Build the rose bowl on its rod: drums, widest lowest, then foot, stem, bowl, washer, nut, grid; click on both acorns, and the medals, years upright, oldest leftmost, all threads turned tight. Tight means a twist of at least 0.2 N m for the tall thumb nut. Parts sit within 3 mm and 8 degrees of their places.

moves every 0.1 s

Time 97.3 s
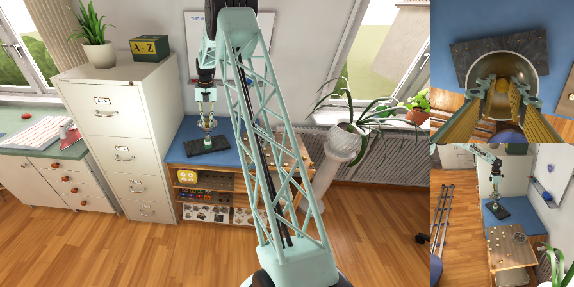C538 R485650495500600500600500500024e506506395

R499499500500517500500
R499499500500535500500
R499500500500542500500
R499500500500542500500
R499500500500542500500
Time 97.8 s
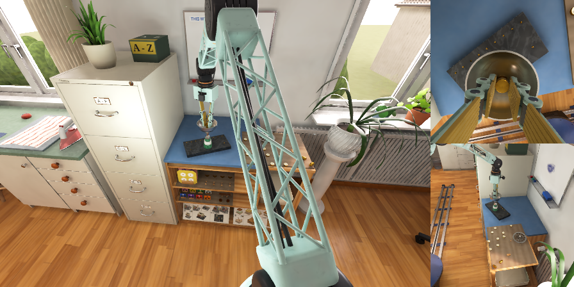C538 R485650495500600500585500447024e506506395

R499500500500542500500
R499500500500543500500
R499500500500542500500
R499500500500542500500
R499500500500542500500
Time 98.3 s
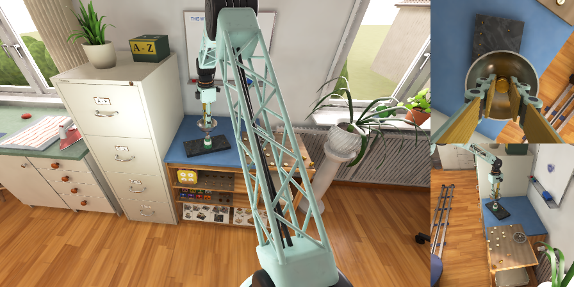C538 R485650495500600500523500403024e506506395

R499500501500542500500
R499500501500542500500
R499500501501543500500
R498500501501543500500
R498500501500542500500
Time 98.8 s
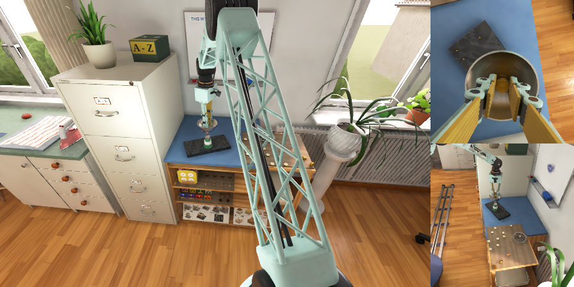C538 R485650495500600500448500415024e506506395

R499500501501542500500
R499500501501542500500
R499500501501542500500
R499500501500543500500
R499500501501543500500
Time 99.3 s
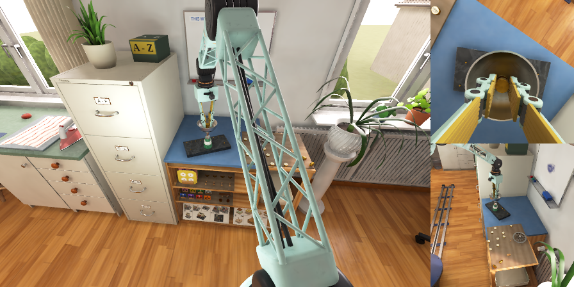C538 R485650495500600500403500476024e506507395

R499500501501542500500
R499500501500542500500
R499500501500542500500
R499500501500542500500
R499500501501542500500
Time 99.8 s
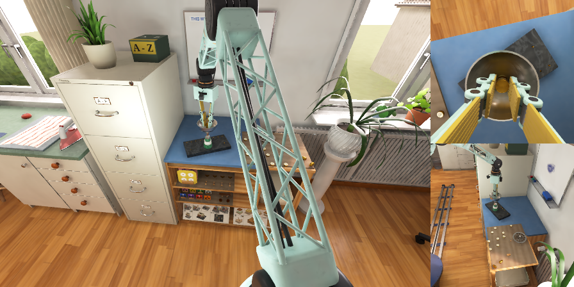C538 R485650495500600500414500551024e506506395

R500500501500543500500
R500500501500543500500
R500500501500542500500
R499500501500542500500
R500500501500542500500
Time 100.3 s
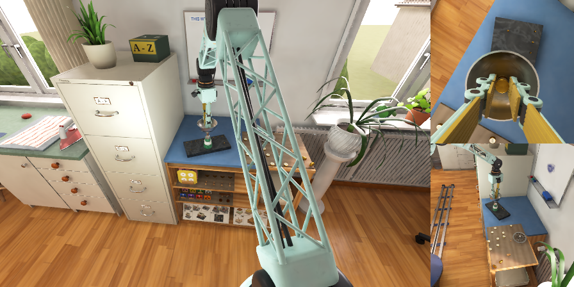C538 R485650495500600500468500595024e506507395

R500500501500542500500
R500500501500542500500
R500500501500542499500
R500500501500542499500
R500500500500542500500
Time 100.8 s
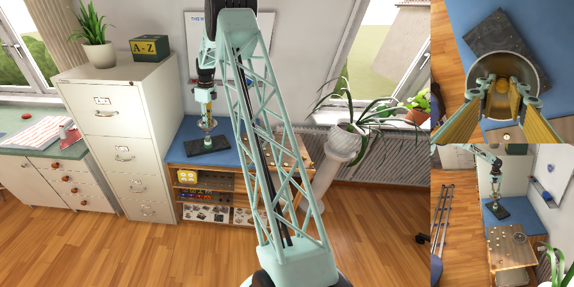C538 R485650495501600499551500586025e506507395

R500500500501542501500
R500500500501542500500
R500500500500532500510
R500500500500515500509
hold
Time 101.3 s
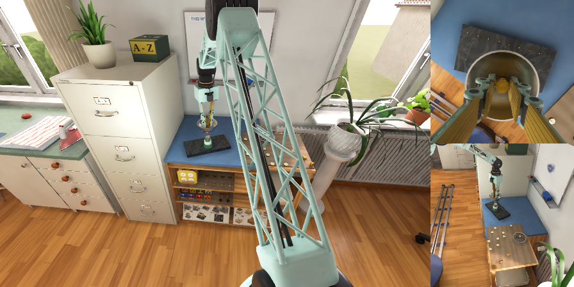C538 R485650495500600500591500541032e506506395

R499500500
hold
hold
hold
hold
R500500500500483500500
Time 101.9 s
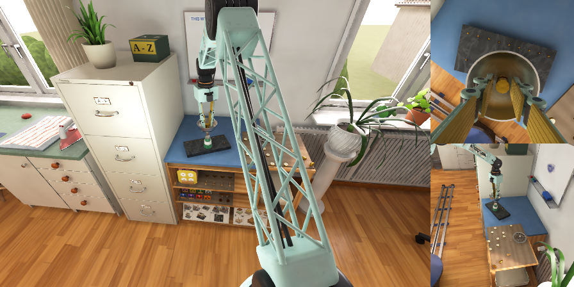C538 R485650495500600500591500542034e506506395

R500500500500466500500
R500500500500458500500
R500500500500458500500
R500500500500459500500
R500500500500459500500
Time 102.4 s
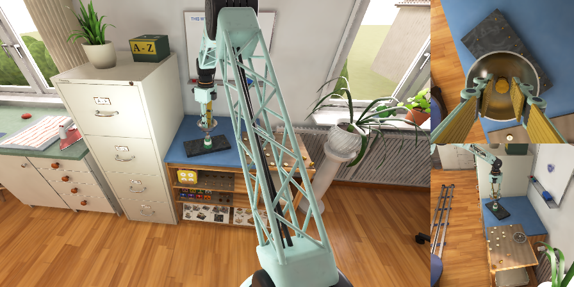C538 R485650495500600500541500591034e506506395

R500500500500458500500
R500500500500458500500
R500500500500458500500
R500500500500459499500
R500500500500459499500
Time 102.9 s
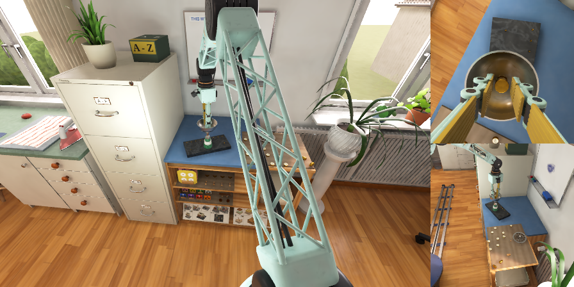C538 R485650495500600500465500594034e506506395

R500500500500459500500
R501500500500458500500
R500500500500458500500
R499500500500459500500
R500500500500459500500
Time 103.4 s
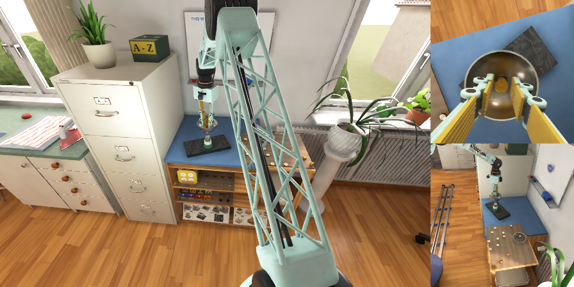C538 R485650495500600500409500542034e506506395

R501500500499458500500
R500500500499458500500
R500500500500459500500
R500500500500459500500
R500500500500459500500
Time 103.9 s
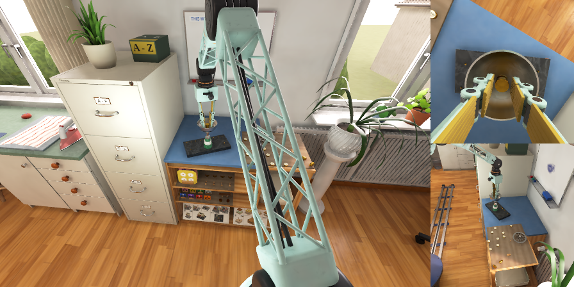C538 R485650495500600500406500467034e506506395

R500501500500458500500
R500500500500458500500
R500499500500459500500
R500500500500459500500
R500500500500458500500
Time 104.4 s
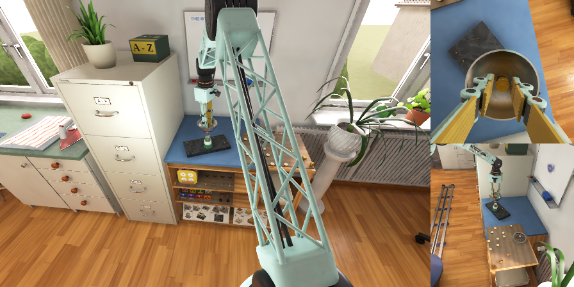C538 R485650495500600500456500410034e506506395

R500500500500458500500
R500501500500459500500
R500500500500459500500
R500500500500459500500
R500500500500458500500
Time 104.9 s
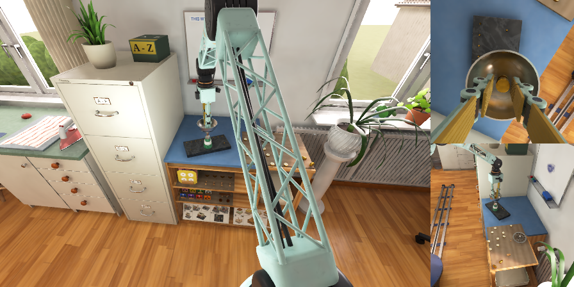C538 R485650495500600500532500405034e506507395

R500500500500458500500
R500500500500459500500
R500500500500459500500
R500500500500458500500
R500500500500458500500
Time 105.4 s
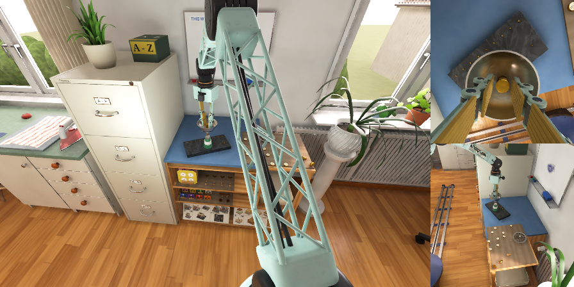C538 R485650495500600500590500456034e506506395

R500500500500459500500
R500500500500468500500
R500500500500484500500
hold
hold
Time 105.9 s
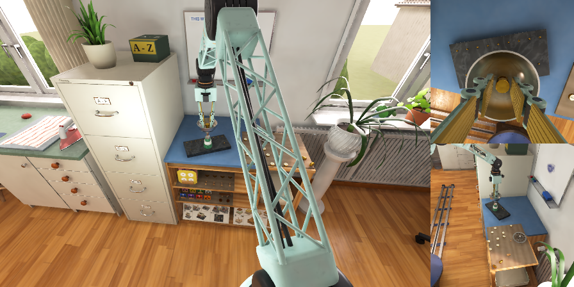C538 R485650495500600500600500500034e506506395

R500500500500501500480
hold
hold
hold
hold
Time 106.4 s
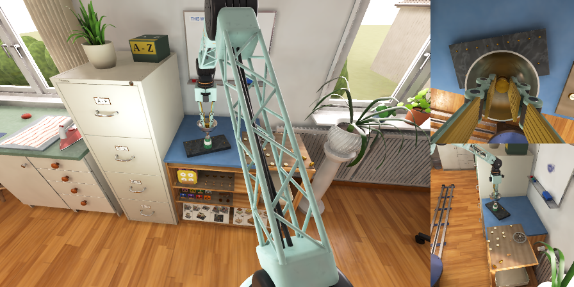C538 R485650495500600500600500499025e506506395

hold
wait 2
R499500500500517500500
R499500500500535500500
R499500500500542501500
R499500500500542501500
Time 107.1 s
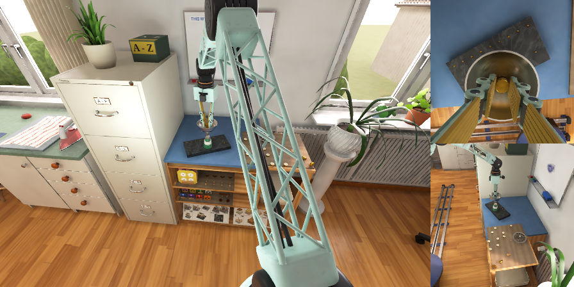C538 R485650495500600500592500460024e506506395

R499500500500542500500
R499500500500542500500
R499500500500542500500
R499500500500542500500
R499500500500542500500
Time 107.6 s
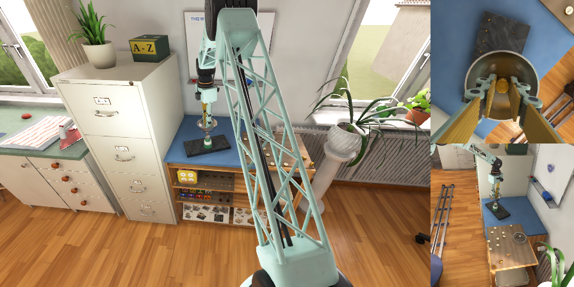C538 R485650495501600500537500407024e506507395

R499500500500542500500
R499500501500542500500
R499500501501542500500
R499500501501542500500
R499500501501542501500
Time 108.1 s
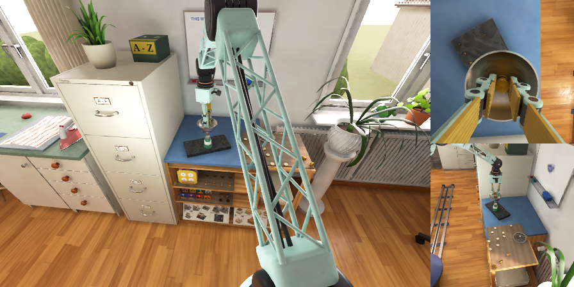C538 R485650495501600499461500408025e506507395

R499500501501542501500
R499500501501542500500
R499500501500542500500
R499500501500542500500
R499500501501542500500
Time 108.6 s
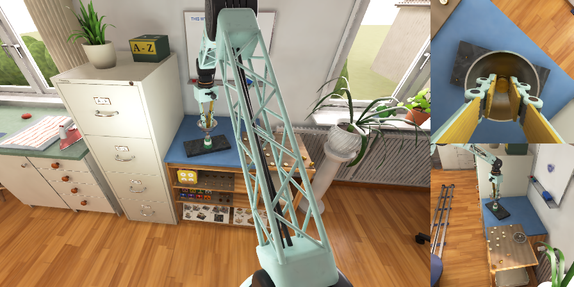C538 R485650495500600499408500462024e506507395

R499500501501542500500
R499500501501542500500
R499500501500543500500
R499500501500542500500
R499500501501542500500
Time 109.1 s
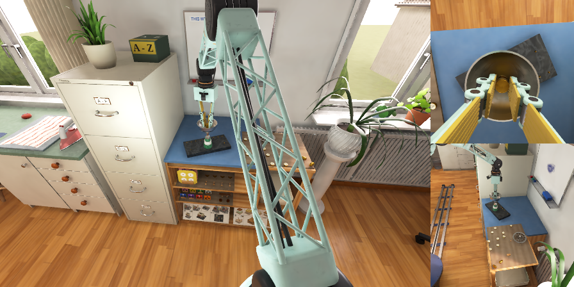C538 R485650494500600499407500538024e506507395

R499500501501542500500
R500500501500542500500
R500500501500542500500
R500500501500542500500
R499500501500542500500
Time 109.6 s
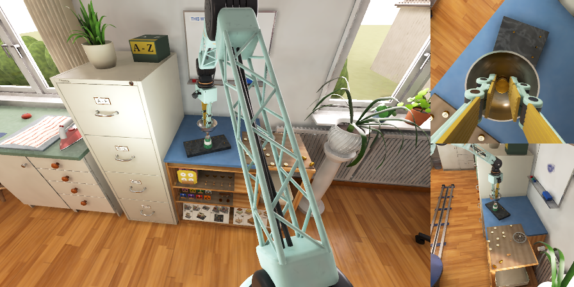C538 R485650495500600500461500592024e506507395

R500500501500542500500
R500500501500542500500
R500500501500542500500
R500500501500542500500
R500500501500542500500
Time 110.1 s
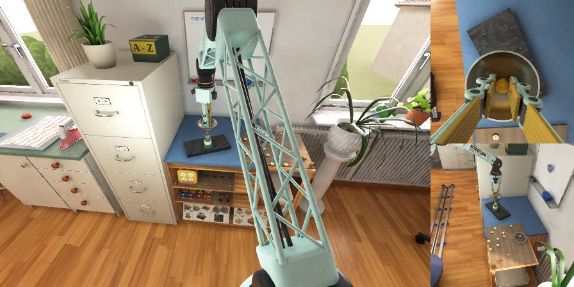C538 R485650495500600500537500593024e506507395

R500500500500541500500
R500500500501541500500
R500500500501542500500
R500500500500533500510
R500500500500516500509
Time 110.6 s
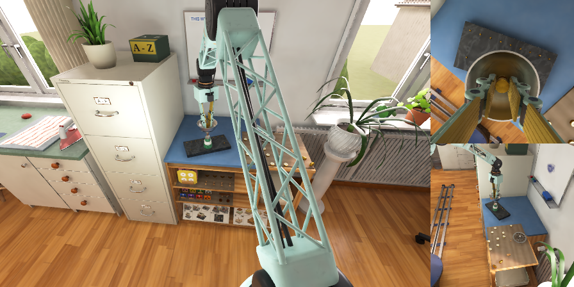C538 R485650495500600500590500544024e506507395

hold
hold
hold
hold
hold
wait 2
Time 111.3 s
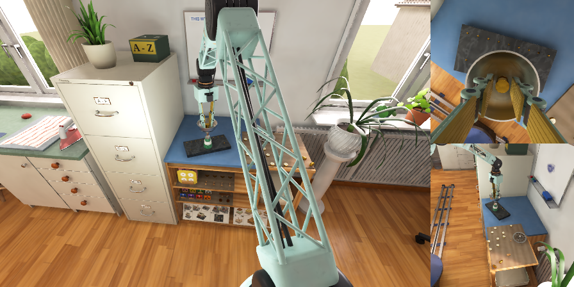C538 R485650495500600500591500541034e506506395

R500500500500482500500
R500500500500465500500
R500500500500458500500
R500500500500459500500
R500500500500458500500
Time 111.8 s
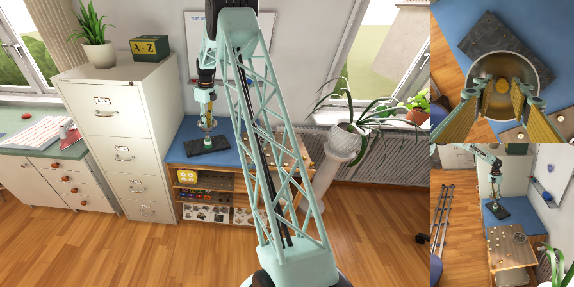C538 R485650495500600500555500583034e506506395

R500500500500458500500
R500500500500458500500
R500500500500459500500
R500500500500459500500
R500500500500458500500
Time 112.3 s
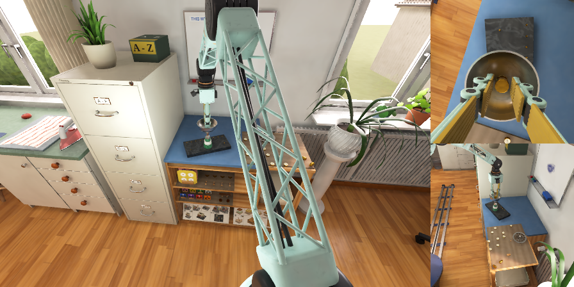C538 R485650495500600500480500598034e506506395

R500500500500458500500
R500500500500459500500
R500500500500459500500
R500500500500458500500
R500500500500458500500
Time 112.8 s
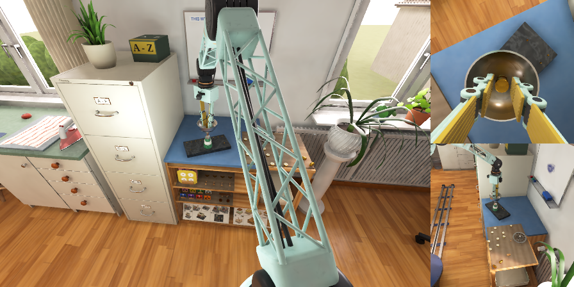C538 R485650495500600500417500555034e506506395

R500500500500459500500
R500500500500459500500
R500500500500459500500
R500500500500458500500
R500500500500458500500
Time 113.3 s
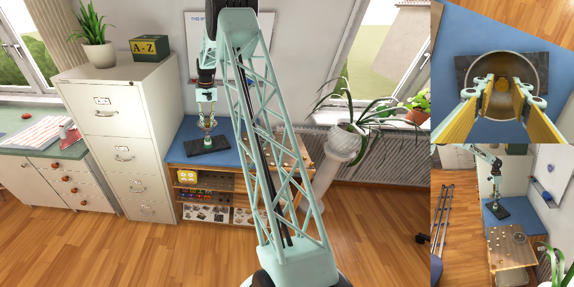C538 R485650495500600500402500481034e506507395

R500500500500459500500
R500500500500459500500
R500500500500458500500
R500500500500458500500
R500500500500459500500
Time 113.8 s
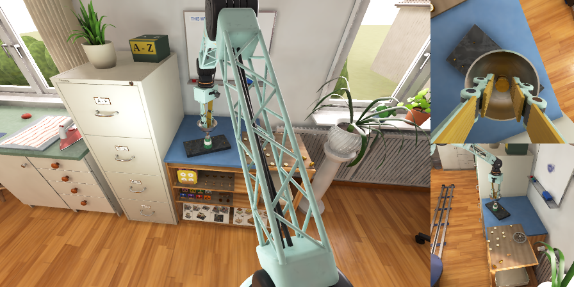C538 R485650495500600500444500417034e506507395

R500500500500459500500
R500500500500458500500
R500500500500458500500
R500500500500458500500
R500500500500459500500
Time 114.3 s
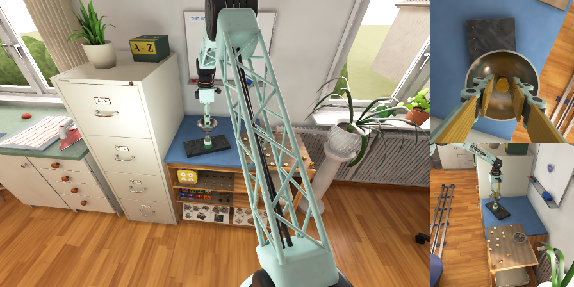C538 R485650495500600500518500402034e506507395

R500500500500459500500
R500500500500459500500
R500500500500458500500
R500500500500458500500
R500500500500458500500
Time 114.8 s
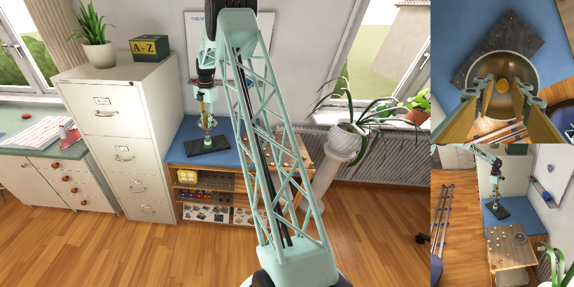C538 R485650495501600500582499443034e506507395

R500500500500459501500
R500500500500459501500
R500500500500468500500
R499500500500484500500
hold
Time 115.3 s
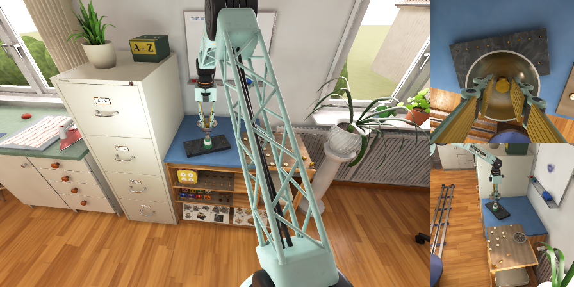C538 R485650495500600500600500500034e506507395

hold
R500500500500501500480
hold
hold
hold
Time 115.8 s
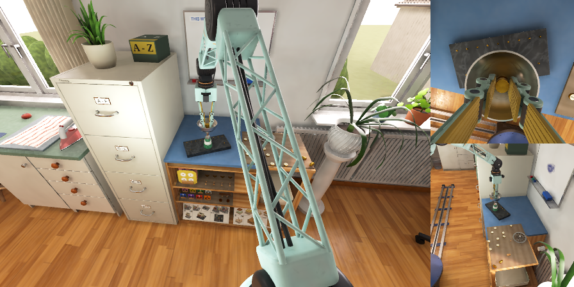C538 R485650495500600500600500500025e506507395

hold
hold
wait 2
R499500500500517500500
R499500500500535500500
R499500500500542500500
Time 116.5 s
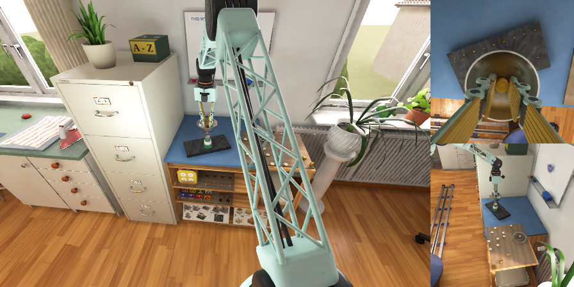C538 R485650495500600500597500475024e506507395

R499500500500542500500
R499500500500542500500
R499500500500542500500
R499500500500543500500
R499500500500542500500
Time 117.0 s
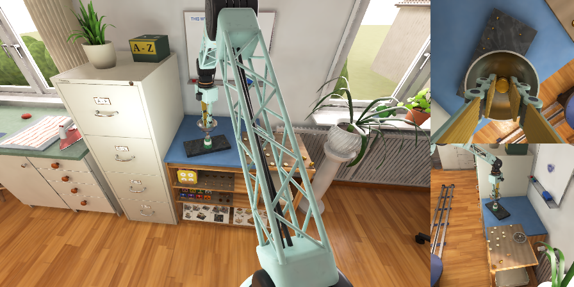C538 R485650495500600500552500414024e506507395

R499500500500542500500
R499500501500542500500
R499500501500543500500
R499500501500543500500
R499500501500542500500
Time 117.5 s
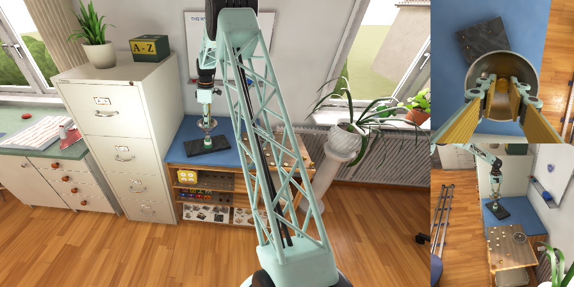C538 R485650495500600500476500403024e506507395

R499500501500542500500
R499500501500542500500
R499500501500542500500
R499500501501542500500
R499500501501543500500
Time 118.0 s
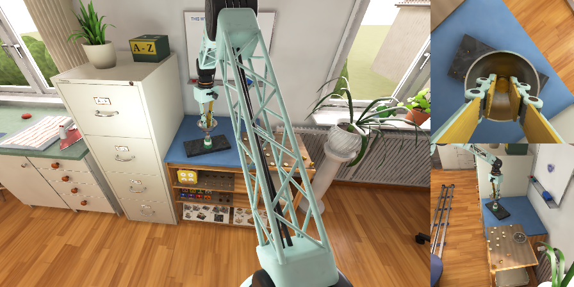C538 R485650495500600500415500447024e506507395

R499500501500543500500
R499500501500542500500
R499500501501542500500
R499500501501542500500
R499501501500542500500
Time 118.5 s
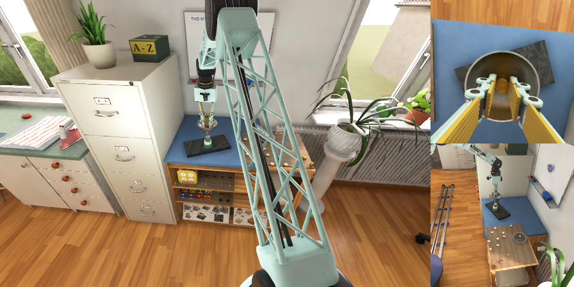C538 R485651495500600500403500523024e506506395

R499501501500542500500
R499501501500543500500
R500501501500543500500
R500501501500542500500
R500501501500542500500
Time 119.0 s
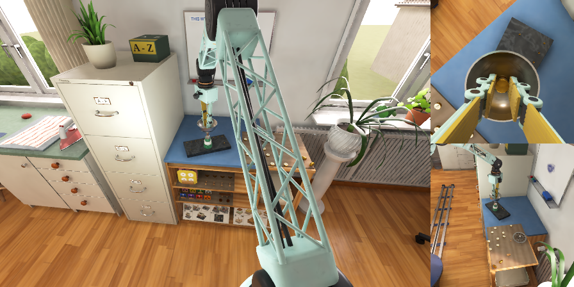C538 R485651495500600500447500585024e506507395

R499501501500542500500
R500501501500542500500
R500501501500542500500
R500501501500542500500
R500501501500543500500
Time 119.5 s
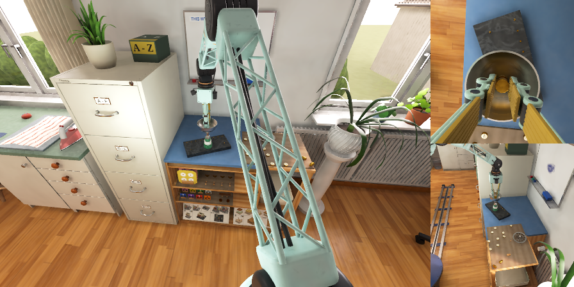C538 R485651495500600500522500598024e506507395

R500501501500543500500
R500501500500542500500
R500501500500542500500
R500501500500542500500
R500501500500532500510
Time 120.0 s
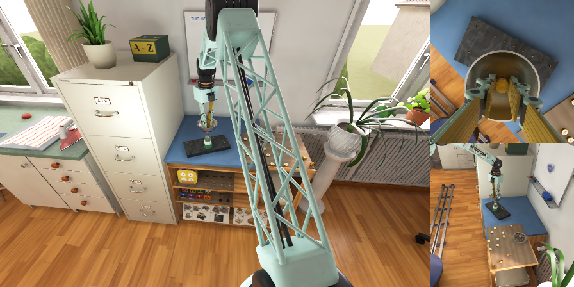C538 R485651495500600500585500553024e506507395

R499501500500515500509
hold
R500499500500500499500
hold
R500500500
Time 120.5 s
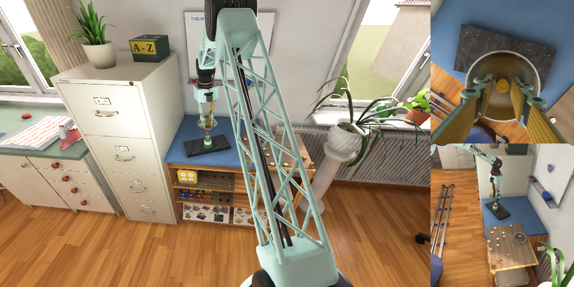C538 R485651495500600500591500541034e506507395

hold
hold
hold
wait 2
R500500500500483501500
R500500500500466501500
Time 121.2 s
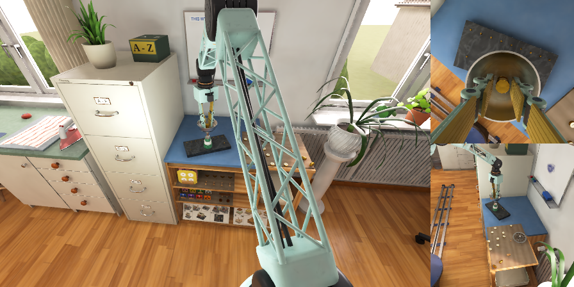C538 R485651495500600500583500556034e506507395

R500500500500459500500
R500500500500459500500
R500500500500458500500
R500500500500459500500
R500500500500459500500
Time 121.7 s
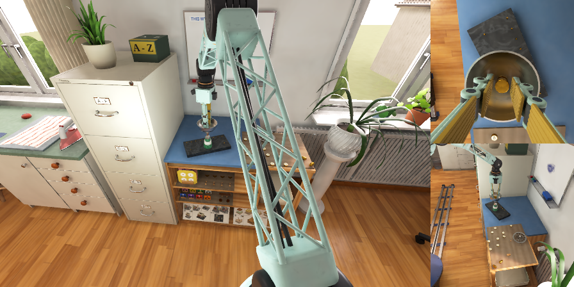C538 R485651495500600500528500596034e506507395

R500500500500459500500
R500500500500459500500
R500500500500459500500
R500500500500459500500
R500500500500459500500
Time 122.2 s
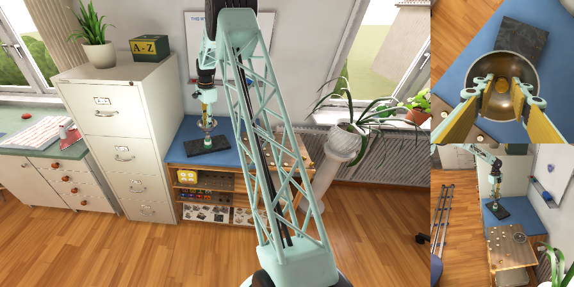C538 R485651495500600500446500584034e506507395

R500500500500459500500
R500500500500460500500
R500500500500460500500
R500500500500459500500
R500500500500459500500
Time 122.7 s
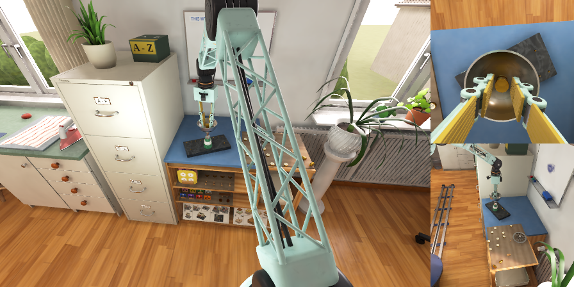C538 R485651495500600500403500524034e506507395

R500500500500459500500
R500500500500459500500
R500500500500459500500
R500500500500459500500
R500500500500459499500
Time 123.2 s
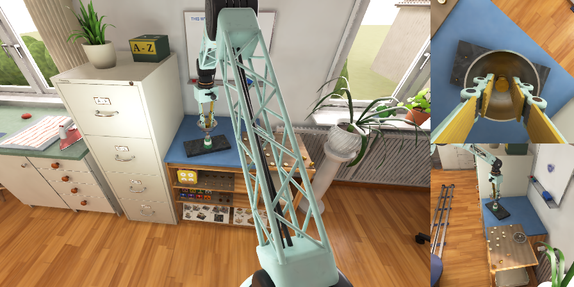C538 R485651495500600500414500449034e506507395

R500500500500460499500
R500500500500460500500
R500500500500459500500
R500500500500459500500
R499500500500459500500
